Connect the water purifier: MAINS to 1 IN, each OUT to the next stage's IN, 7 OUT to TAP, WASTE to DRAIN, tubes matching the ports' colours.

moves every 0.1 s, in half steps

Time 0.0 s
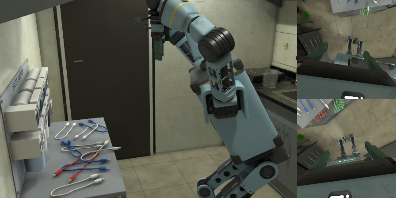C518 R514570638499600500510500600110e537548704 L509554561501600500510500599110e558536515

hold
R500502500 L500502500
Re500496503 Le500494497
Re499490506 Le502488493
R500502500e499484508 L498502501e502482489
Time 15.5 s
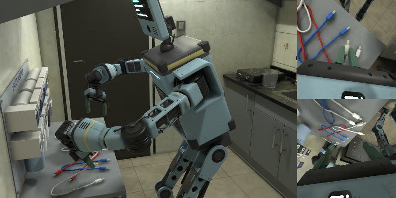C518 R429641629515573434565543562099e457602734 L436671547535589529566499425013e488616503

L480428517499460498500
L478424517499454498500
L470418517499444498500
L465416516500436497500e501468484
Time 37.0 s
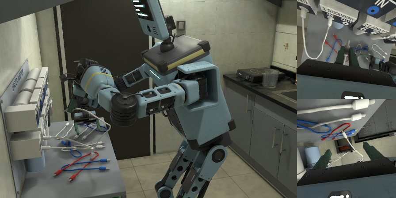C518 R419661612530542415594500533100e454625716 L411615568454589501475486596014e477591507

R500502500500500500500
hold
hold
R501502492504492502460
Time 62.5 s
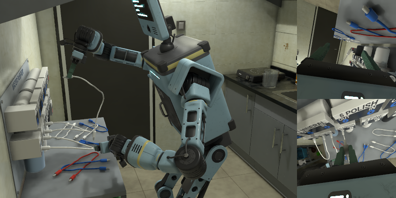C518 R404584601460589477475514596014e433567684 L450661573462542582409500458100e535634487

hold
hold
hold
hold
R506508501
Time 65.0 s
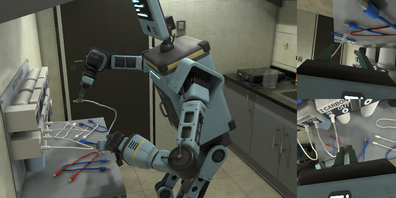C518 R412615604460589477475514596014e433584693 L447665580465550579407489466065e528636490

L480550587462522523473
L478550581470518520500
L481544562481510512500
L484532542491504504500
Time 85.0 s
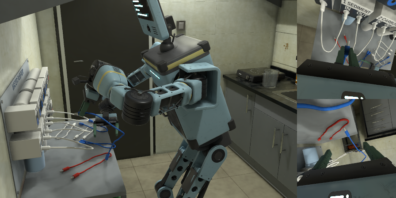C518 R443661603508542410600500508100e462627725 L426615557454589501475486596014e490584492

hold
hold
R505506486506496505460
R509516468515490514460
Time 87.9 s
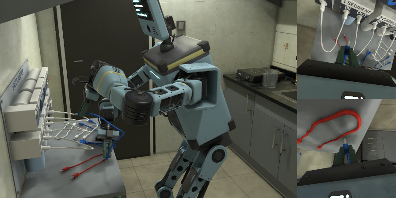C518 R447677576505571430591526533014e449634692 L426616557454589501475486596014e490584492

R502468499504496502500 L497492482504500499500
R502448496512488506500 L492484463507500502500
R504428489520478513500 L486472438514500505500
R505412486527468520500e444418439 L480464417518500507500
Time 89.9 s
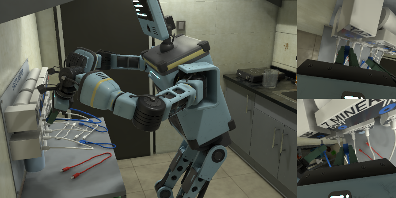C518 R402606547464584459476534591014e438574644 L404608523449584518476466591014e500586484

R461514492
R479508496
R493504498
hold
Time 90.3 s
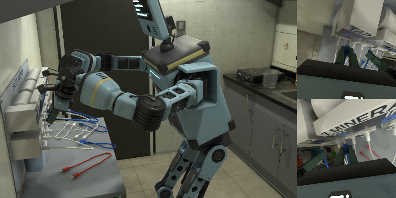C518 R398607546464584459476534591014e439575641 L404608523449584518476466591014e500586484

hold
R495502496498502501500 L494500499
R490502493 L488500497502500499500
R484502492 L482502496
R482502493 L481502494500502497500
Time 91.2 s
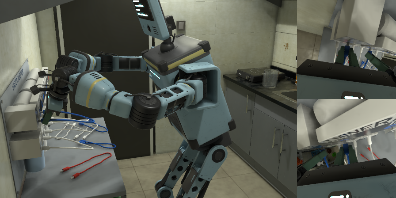C518 R394607544463583459477534591014e440576638 L399608521451585519476466591014e496586487

hold
hold
R489502496500500503500 L490500497500500503500
R484502495 L485500496
R475502494500502503500 L478500494500498503500
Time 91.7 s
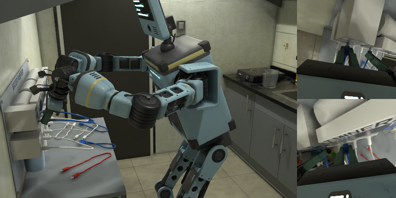C518 R393607544463584460476534591014e441576637 L399608521451585519476466591014e495586488

R468504491498502504500 L470500493499498506500
R464504489 L464500492
R459504488496500505500 L463500490500498507500
R455504486496502508500 L457500490499498508500
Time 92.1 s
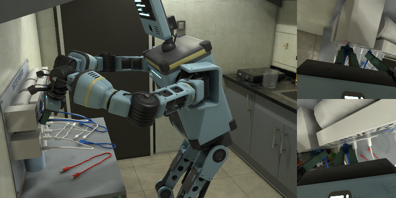C518 R392607544463584460477533592014e443576633 L398608521451585518476467591014e493586490

R452504486 L454502489
R452504486 L456502488
hold
L463500490
hold
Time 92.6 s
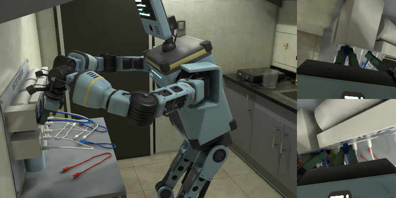C518 R391607543462584461478533592014e444576632 L396609521451585518476467591014e492585490

R459504488
R464504489495500506500 L467500492
R471504492 L472500493502498509500
R481502494495500504500 L484500495502498506500
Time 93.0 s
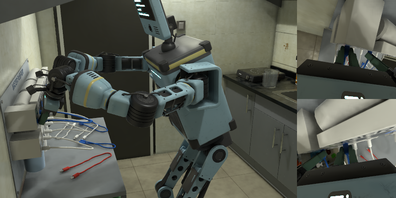C518 R391607543462584461477533592014e443576633 L396609521451585518476467591014e492586490

R492502499496498501500 L493500498501500504500
R499502498 L500500500501500502500
R504502502 L504500502
R504502502500500500500
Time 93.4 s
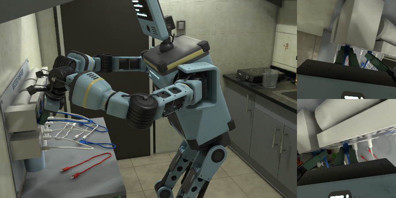C518 R391607543462583459476534591014e441576636 L396609521450585518476466591014e494586488

hold
hold
R501498502500500500500 L501498502500500500500 B500500500
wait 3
R503498500500500500512 L503498500500500500512
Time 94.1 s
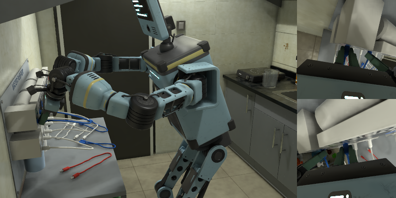C518 R391607543462583459476534591014e441576636 L396609521450585518476466591014e494586488

hold
hold
hold
hold
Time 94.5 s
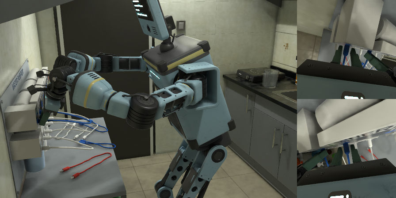C518 R391607543462583459476534591026e441576637 L397608521450585518476466591026e494586488

hold
hold
R503500500 L503498500
R507498502502500499500 L507496500
R514488509 L518484497
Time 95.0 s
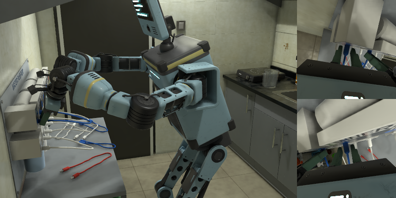C518 R392607544462583459477534591026e441576637 L397608521450585518476466591026e495586488

R522472519 L530470493
R536460535 L550456487502500499500
R550450550 L570448483
R556450558 L579448478
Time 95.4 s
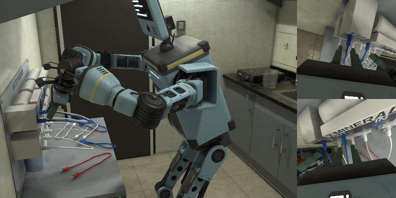C518 R399599551462583459477534591026e437573646 L408599518450585519476466591026e501583483

R557458560500500497500e484476565 L580458477
R544472549 L566470481
R528482531 L542482486
R515494516 L521492492
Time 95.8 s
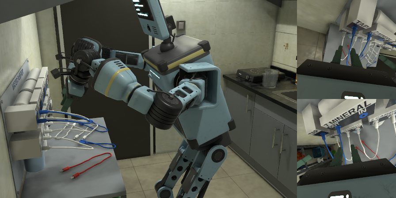C518 R409592561462583459477534591026e434569657 L422592514450585519476466591026e512581477

hold
hold
hold
hold
B500499500
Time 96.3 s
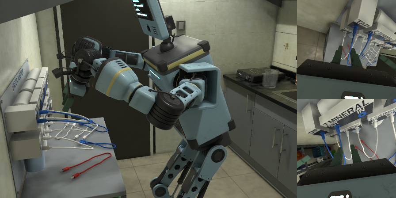C518 R409592562463583459477534591026e434569658 L422592514450585519476466591026e513581477

B500496500
B500492500
B500489500
B500485500
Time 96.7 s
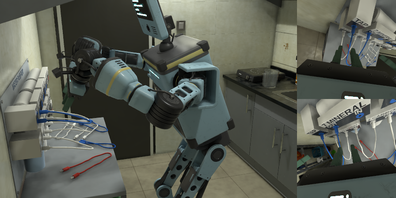C518 R409592564463583459477534591026e433569661 L422592516450585519476465591026e512581480

B501482500
B501479500
B500477500
B500474500
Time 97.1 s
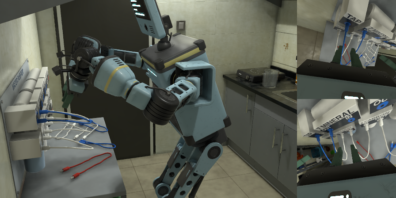C518 R406592573463583459477534591026e431569669 L419592525450585519476465591026e509581488

B500471500
B501469500
B501467500
B501466500
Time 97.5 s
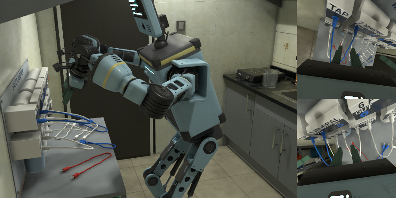C518 R403592586463583459477534591026e427569682 L415592538450585519476466591026e506581501

B500464500
B500463500
B500462501
B501461501
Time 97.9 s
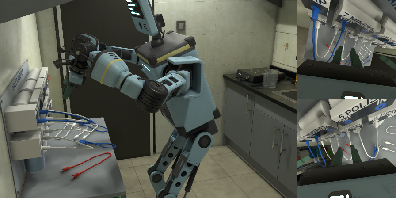C518 R399592601463583459477534591026e423569697 L412592553450585519476466591026e502581517

B501460500
B501461500
B500461500
B500462500
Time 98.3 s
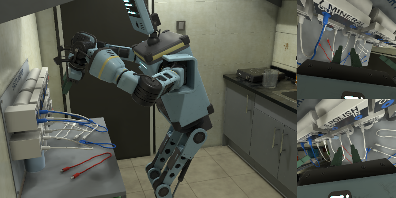C518 R394592618463583459477534591026e418569714 L407592570450585519476466591026e497581533

B501464500
B501465500
B501466500
B500467500
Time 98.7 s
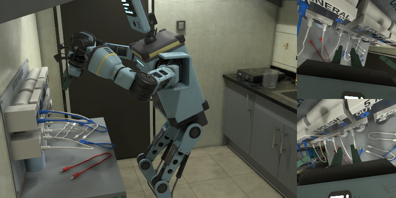C518 R389592632463583459477534591026e414569729 L402592585450585519476466591026e493581548

B500470500
B500473500
B501475500
B501477500
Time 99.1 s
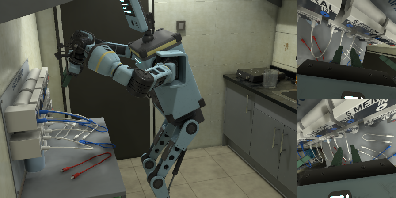C518 R386592644463583459477534591026e411569741 L399592597450585519476466591026e490581560

B500481500
B500484500
B500487500
B500490500
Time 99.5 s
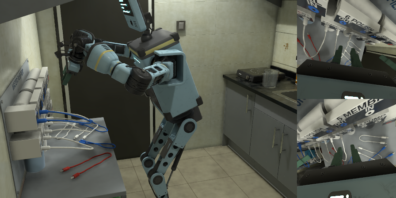C518 R384592652463583459477534591026e409569748 L397592604450585519476466591026e488581567

B500494500
hold
hold
hold
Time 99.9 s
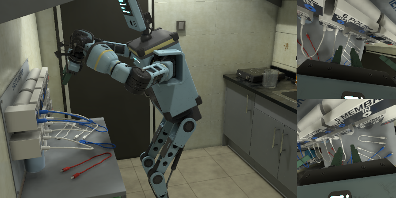C518 R384592653463583459477534591026e408569749 L397592605450585519476466591026e487581569

hold
L500500503
hold
hold
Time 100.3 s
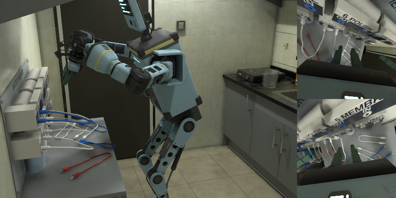C518 R384592653463583459477534591026e408569749 L397592605450585519476466591026e487581569

hold
R501496514500504493508 L497508510500506500500
R501492532501510484500 L494520522497514500500
R503488558500518470500 L490538540494526499500
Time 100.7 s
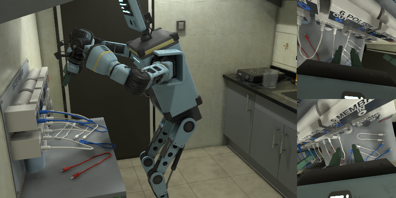C518 R384591658468586461484536592034e408569751 L396595608452585521482467593026e486582569

R506490581498526457500 L488554557493536500500
R514506595495532446500 L484570572491548502500
R522526599488536441500e489542588 L481580584490554500500
R530552593482538439500e493568608 L480584587490556500500
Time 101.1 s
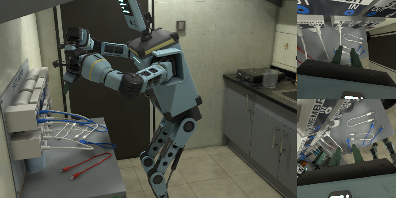C518 R388593678494591460522541589034e406574766 L393610624462587532517473595026e479588573

R534572585476538441500 L480584587490558503500
R537586580469536446500 L480586587491560504500
R536586578468534454500 L479582586490558507500e448530544
R534588579475526466500 L481582584490556507500
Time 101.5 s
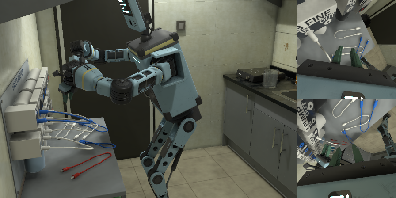C518 R395612695513579440559543568034e410595793 L388629643474588539557481580026e468596581

R533590580482516479500 L482582583492558506500
R531592582490508490500 L482586586493560508500
R530592583 L479586586494558509500
R528582574e561512574 L480584583494556509500
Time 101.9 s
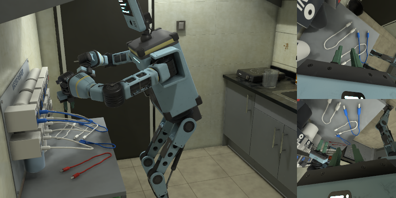C518 R402631713514573434565543562034e424607815 L384647662488589544587488548026e457605595

R524572565e553502560 L481584584496558511500
R516550545 L482582583497558512500
R509532528 L481582582497558512500
R504516512 L483574570497552510500
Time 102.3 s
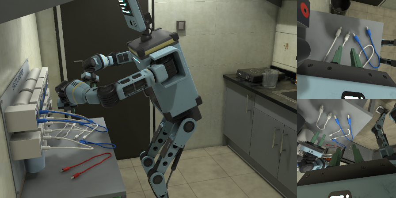C518 R405641721515574434565543562034e433607825 L380665680501590544600496507026e448612614

L487562560499542508500
L490542540500528507500
L494526525499518506500
L496512511
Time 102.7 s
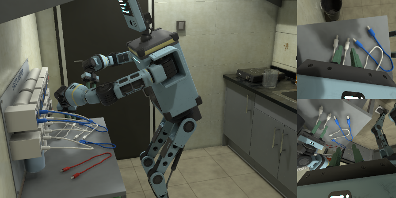C518 R405641721515574434565543563034e434607825 L379673688506590544599500487026e444614629

hold
L500500500500500500500
hold
L500502500
L502514506
L504530512502500499500
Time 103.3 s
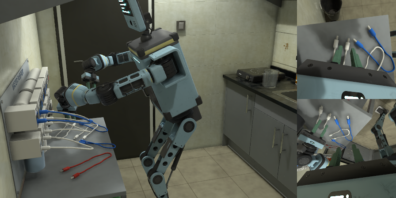C518 R405641721515574434565543563034e434607825 L379675689506590544599500487026e444615631

L506544515
L506550515503500500500e504516522
L504538509
L501522502
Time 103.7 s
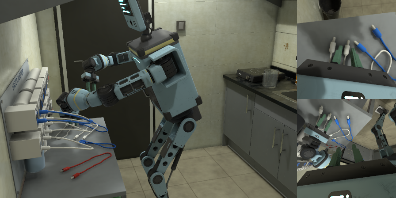C518 R405641721515574434565543563034e434607825 L380684691506589545599500487026e445618635

L500512500
hold
hold
hold
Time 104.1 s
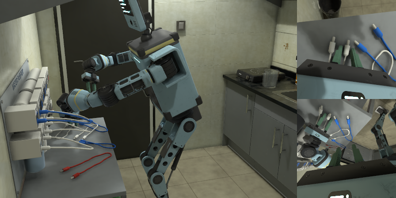C518 R405641721515574434565543563034e434607825 L380685691506589545599500487026e445618636

R500500500499500498540 L500506500500500500474
R500500500499500498540
R498500501500500500540
R498500501500500500540
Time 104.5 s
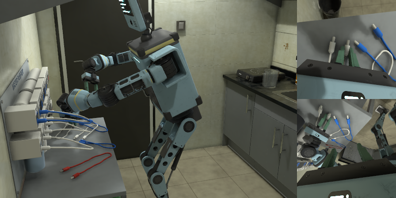C518 R405641722515573434565543562071e434607825 L380685691506589545599500487014e445618636

R498500501500500500536
hold
hold
hold
